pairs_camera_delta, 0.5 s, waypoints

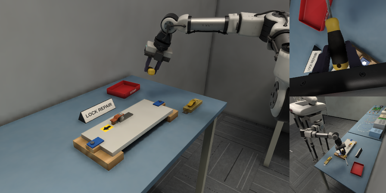R 26 -120 933, -32 72 61, 95 25 21, 32. Base. Camera 459, 1 -90 -43

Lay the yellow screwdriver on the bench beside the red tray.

position x=+23 y=+56 z=+76 rotation rx=+8.1 ry=-6.4 rz=-18.0 grip=-32 | base forward=+0 left=+0 turn_left=+0.0
